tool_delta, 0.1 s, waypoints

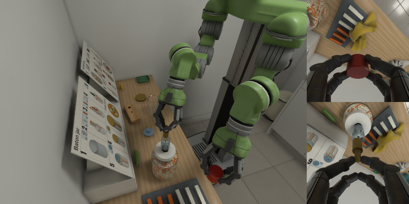R 36 459 387, -23 87 -45, 89 0 -45, 7, tips 18 -11 146, 18 12 146, -18 6 145, -18 -6 145. L 180 479 227, -25 91 -33, 79 0 -61, 23, tips 19 18 146, 18 -20 146, -18 -21 146, -18 21 146. Base. Camera 796, -1 66 75, 100 1 0

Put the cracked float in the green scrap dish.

R542464489505500510493t500511496i500483493m500487494r500513494 L500500500500500500485t499480491i501531484m501534483r501469486 B500500500
